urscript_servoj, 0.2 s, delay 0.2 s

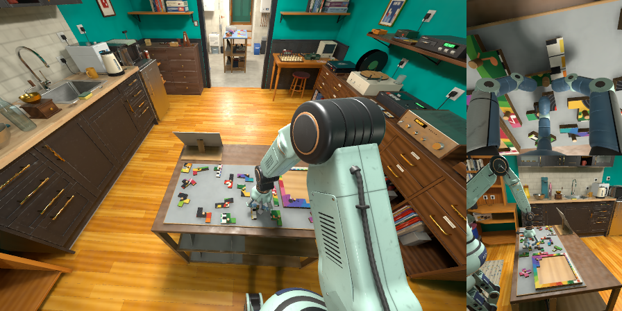R joints -13 38 117 -3 21 -34, 412 97 844, -1 0 -100, 64 77 0, 25, tips 0 -21 133, 17 10 132, -18 11 132. Torso joints 309. Base. Camera 50 212 1563, 70 2 -72, 3 -100 0
servoj([-0.2221, 0.6589, 2.0421, -0.0558, 0.3584, -0.6016])
rq_move(210)
set_thumb([0.000, -0.021, 0.133])
set_index([0.017, 0.010, 0.132])
set_middle([-0.018, 0.011, 0.132])
set_torso([0.309])
set_base([0.000, 0.000, 0.0000])

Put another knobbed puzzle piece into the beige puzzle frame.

servoj([-0.2257, 0.6855, 2.0363, -0.0542, 0.3368, -0.6005])
rq_move(220)
set_thumb([0.000, -0.017, 0.133])
set_index([0.014, 0.008, 0.132])
set_middle([-0.015, 0.009, 0.132])
set_base([0.000, 0.000, 0.0001])
